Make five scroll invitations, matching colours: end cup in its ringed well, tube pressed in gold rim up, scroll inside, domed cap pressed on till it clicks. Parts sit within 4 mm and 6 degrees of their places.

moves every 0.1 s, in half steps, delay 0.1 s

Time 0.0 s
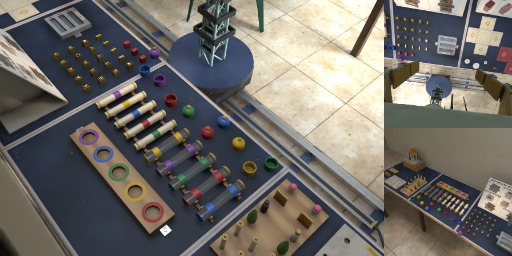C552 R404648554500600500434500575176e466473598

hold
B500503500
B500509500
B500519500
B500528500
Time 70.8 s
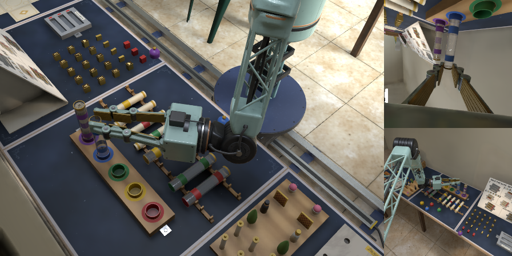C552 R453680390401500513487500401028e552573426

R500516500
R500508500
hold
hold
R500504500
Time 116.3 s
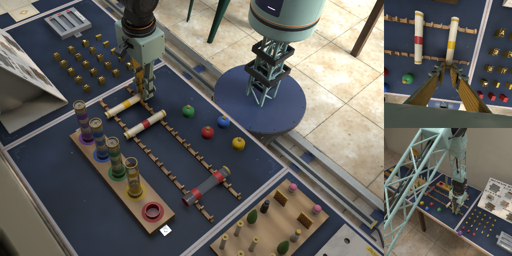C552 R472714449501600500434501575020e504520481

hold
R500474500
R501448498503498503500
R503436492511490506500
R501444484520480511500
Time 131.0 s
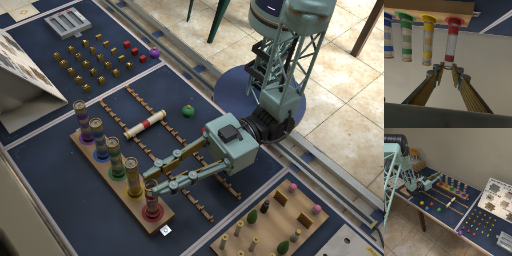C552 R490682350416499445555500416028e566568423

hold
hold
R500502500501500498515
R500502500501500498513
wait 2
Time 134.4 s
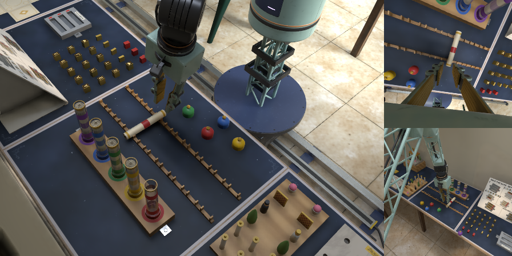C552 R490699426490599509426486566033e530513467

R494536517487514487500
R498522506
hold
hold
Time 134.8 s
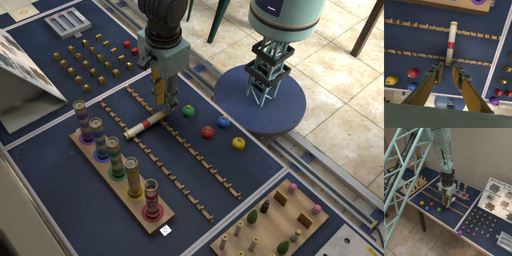C552 R489706431500600500434500575033e520516471

hold
R500518500
R502534501
R501540498
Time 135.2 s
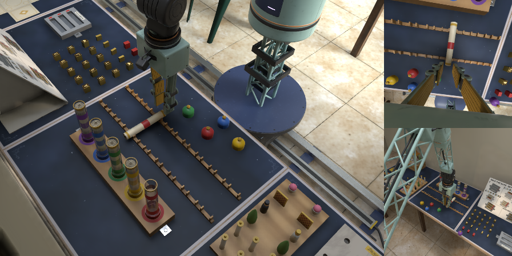C552 R489707431500600500434500575033e520517471

R500530500
R500516500
hold
hold
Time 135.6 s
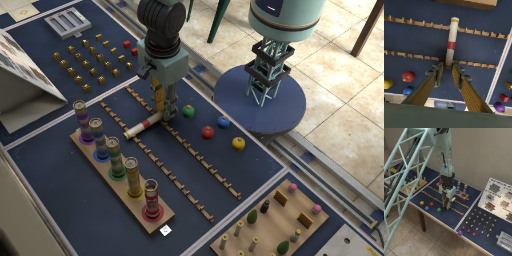C552 R489714430500600500434500575033e518522468

R500500500500500500478
R500500500
hold
hold
hold
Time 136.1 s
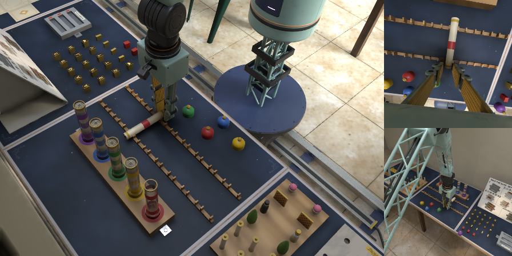C552 R489714430500600500434500575033e518522468

hold
hold
hold
hold
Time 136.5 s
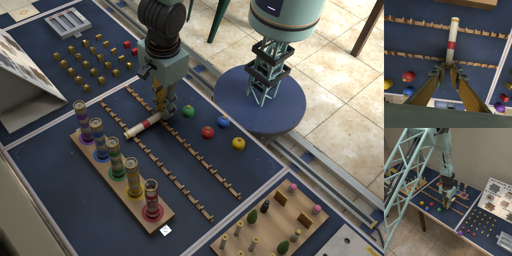C552 R489714430500600500434500575020e518522468

hold
R500472500
R501446498501498503500
R500436494510488508500
R498446487521478513500
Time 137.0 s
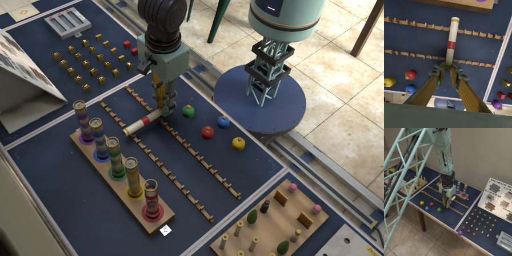C552 R489708430499600500433500575020e520517471

R498448482528472518500
R497446478534464524500
R494446468538456530500
R493446464541452533500
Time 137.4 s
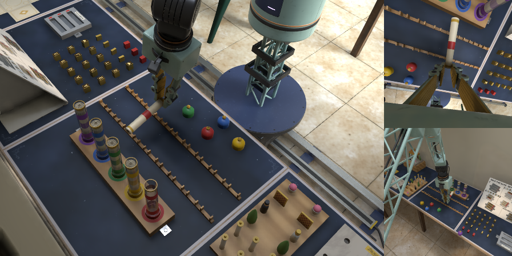C552 R489696427487598515420481557020e532512466

R494446462543452536500
R493446458542450538500
R493446453540450537500
R494444449540450537500
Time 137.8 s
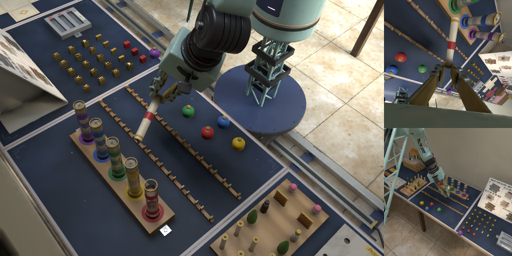C552 R487684419458585531414452516020e549515455

R497444448540450537500
R500446445540450537500
R499446441540450537500
R501446435540448537500
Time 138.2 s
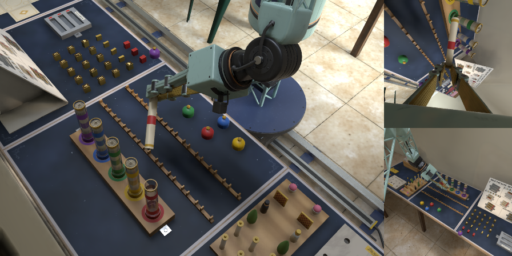C552 R487672408429563531430436469020e564521445

R504448432540448537500
R509448431538448536500
R510450427538448536500
R511452425539448534500
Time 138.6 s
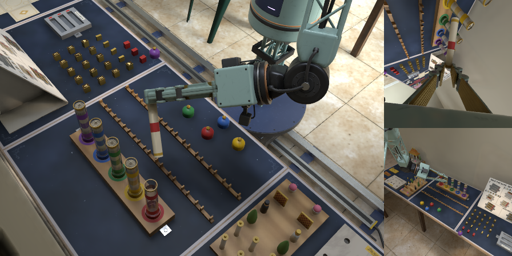C552 R488660394408536514465438430020e576527439

R514456422539448534500
R516458421537448534500
R517460419537448534500
R517464419538448532500
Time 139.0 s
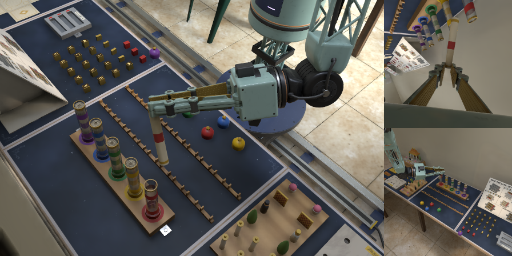C552 R491649377402514486508460409020e580530436

R516468417536448529500
R507476418533452526500
R494486424526460522500
R480500442514474513500
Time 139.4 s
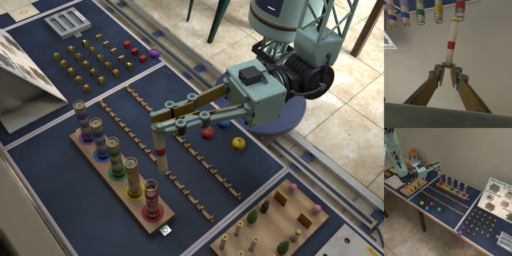C552 R494642359411502455544491411020e576530437

R475510462
R481510481
hold
hold
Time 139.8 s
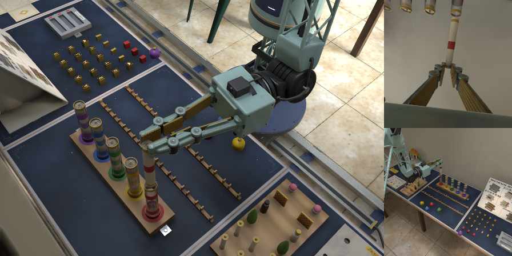C552 R489643350416500446554500416020e570533437

hold
R500502500
R504502501502500501500
R504506501
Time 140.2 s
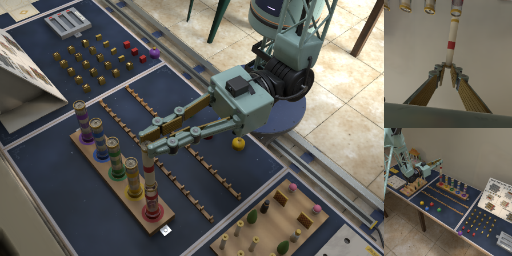C552 R489643350416500445555500416020e569533437

R502512501
R498524499
R500532500
R500540500
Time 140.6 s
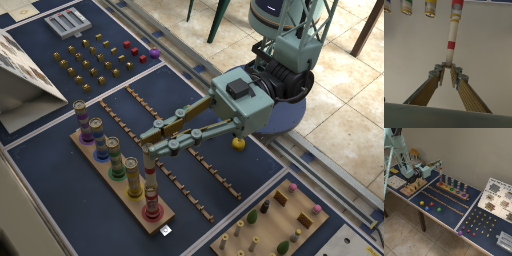C552 R490646350416500445555500416020e569535436

R500542500
R500546500
R502552501
R500558500
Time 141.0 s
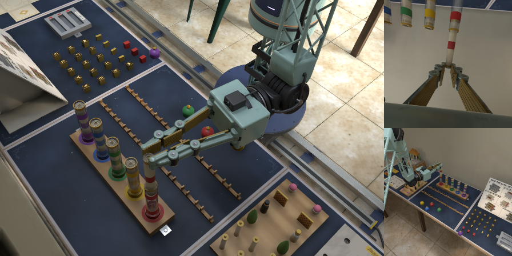C552 R490655350416500445555500416020e568543432

R500564500
R500566500500498500500
R500562500
R500552500
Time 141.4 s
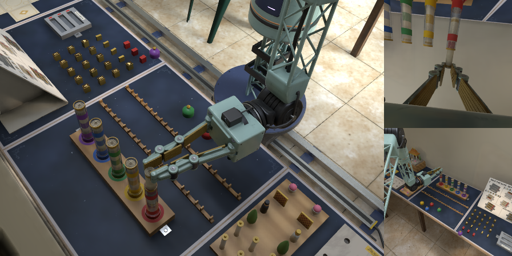C552 R490669350416500445555500416020e567555427

R502538501
R502518501
R500504500
hold
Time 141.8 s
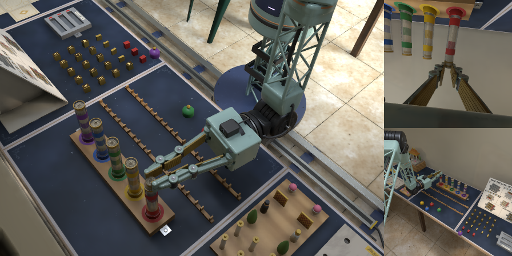C552 R490677350417499445555500417020e567563424

hold
R500500500500500500514
hold
hold
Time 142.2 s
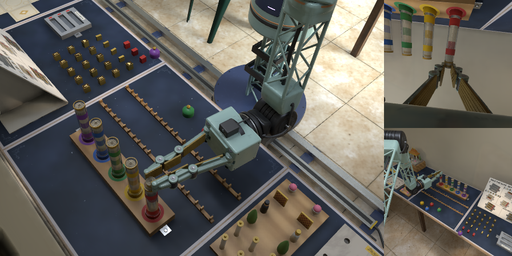C552 R490677350417500445555500417020e566563425

hold
R510492508
R528480518
R542474531491512495503
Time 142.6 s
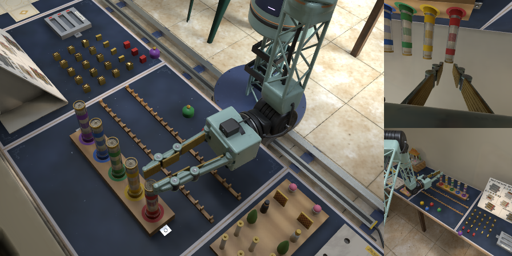C552 R491677351417500445555500417034e567562425

R548484540478530484500
R547498541468542476503
R541504541463550473500
R537510540462554470503
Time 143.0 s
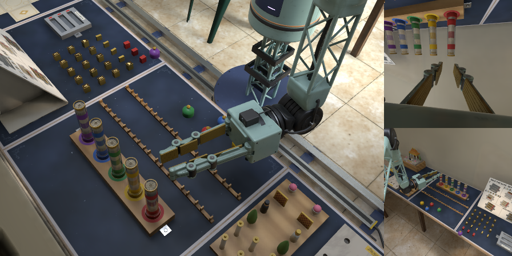C552 R500673359409502458541483410040e581557424

R536512538462554470500
R535514535464552471503
R535516535462552468500
R536516536462552468503
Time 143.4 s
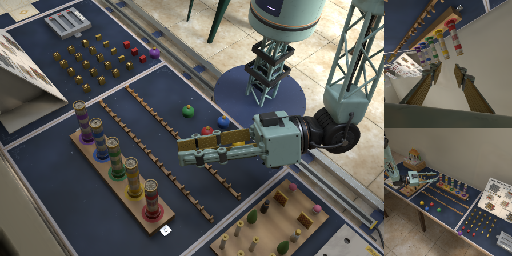C552 R508676367402516491500452412046e593555424

R535516535462550468500
R535518535462550468500
R535518535463550466500
R535522535463550466504
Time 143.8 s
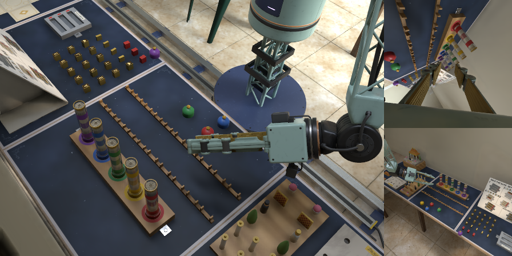C552 R515679376410538518459434437049e595549426

R534520537461550466500
R538522538461550466500
R538522538461550466500
R538526538461550466500
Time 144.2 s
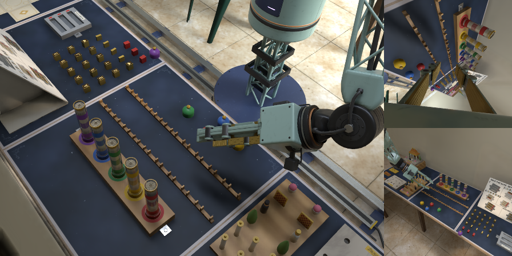C552 R523684384430564532429434477053e589538431

R540524539461550466500
R540526539462550464500
R540528539462550464500
R540530539460550463500
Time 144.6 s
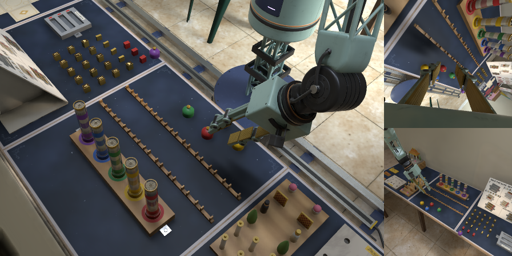C552 R532690392458586530416451523053e579525440

R540532539460548463500
R536534536463546466500
R532538530466540469500
R524538523473530474500
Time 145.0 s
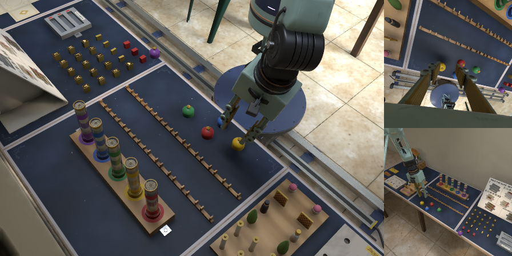C552 R541697401486598513424481561053e568514450

R511538517483520482500
R506528508491512489500
R503514503
hold
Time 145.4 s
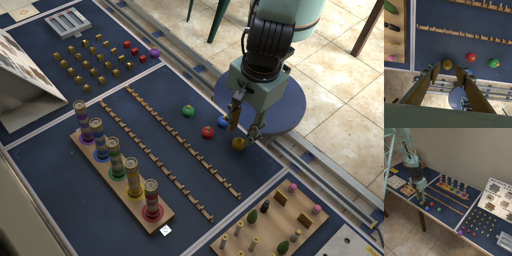C552 R544705405498600500433499575053e561513452

hold
R500512500
R500526500
R500536500
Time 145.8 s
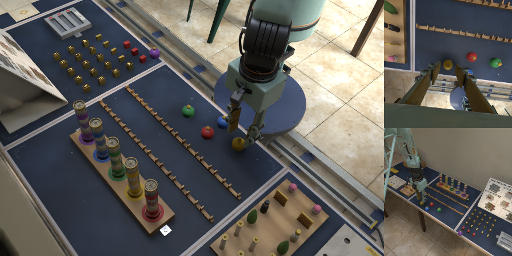C552 R544706405500600500434500575053e560514451

R500536500
R500532500
R500524500
R502512501
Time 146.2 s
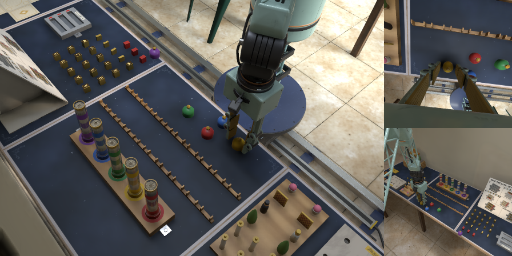C552 R544714405500600501434500575053e559521447

hold
hold
R499498502498500499473
R500500500
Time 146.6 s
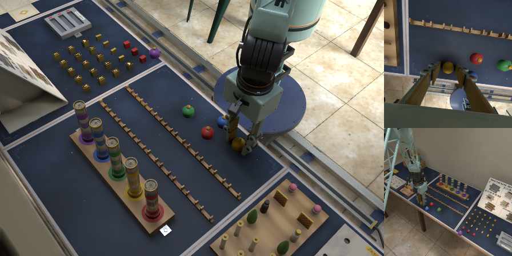C552 R545716405500600500434500575053e558522447

hold
hold
hold
hold
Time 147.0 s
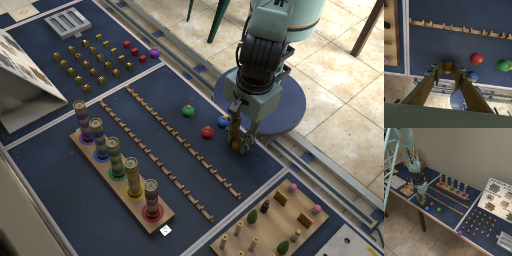C552 R545716405500600499434500575036e558522447

hold
hold
R500476500
R496450499
R484426492
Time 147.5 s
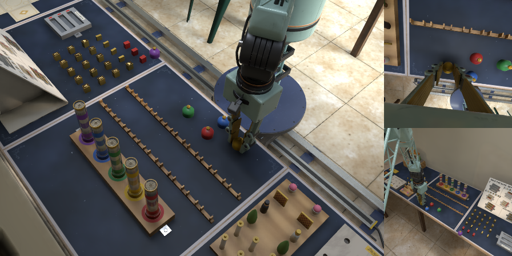C552 R545714405500600499434501575035e558520448

R467418480503500499500
R448420467
R429432459
R418448451
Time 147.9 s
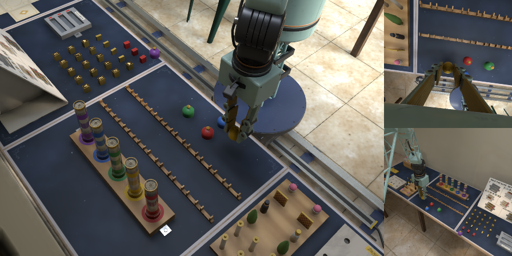C552 R538697401500600499434501575035e557510456

R412456449
R411462446
R410464448
R410464448
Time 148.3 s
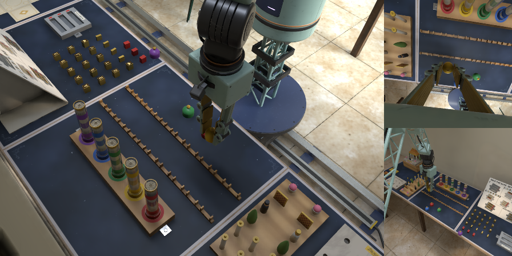C552 R520686390502600501434500575035e549511458

R410462448
R411464446
R409464446
R409466446
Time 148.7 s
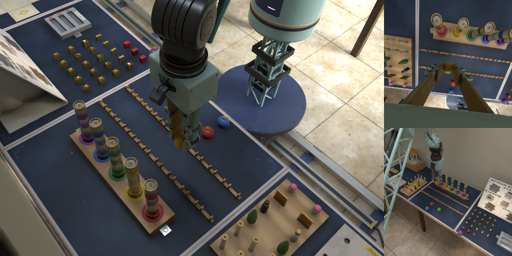C552 R500677378502600501434500575035e540517458

R410468448
R419474453
R429484459
R447500469
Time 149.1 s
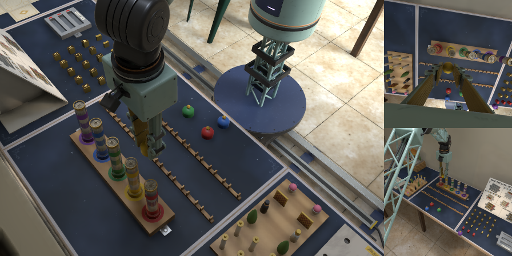C552 R482669367502600501434500575035e531527455

R465512480
R484512490
R495504496
hold
